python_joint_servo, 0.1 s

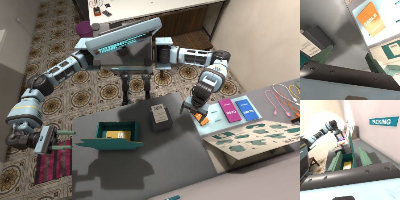R joints 133 39 -96 54 -1 77 97, 647 -178 257, -4 99 -11, 100 4 0, 50. L joints 146 74 -95 111 -80 92 10, 481 389 124, 19 -9 -98, 46 89 1, 102. Torso joints 321. Base. Camera 788 196 862, -49 -4 -87, -2 100 -4
right.servo_j([2.323, 0.677, -1.680, 0.948, -0.019, 1.351, 1.685])
right.gripper.move(0.050)
left.servo_j([2.549, 1.299, -1.661, 1.931, -1.405, 1.603, 0.166])
left.gripper.move(0.102)
torso.move(0.321)
base.move(0.000, 0.000, 0.000)

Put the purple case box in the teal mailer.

right.servo_j([2.323, 0.677, -1.680, 0.949, -0.019, 1.350, 1.685])
left.servo_j([2.544, 1.435, -1.631, 1.906, -1.449, 1.660, 0.162])
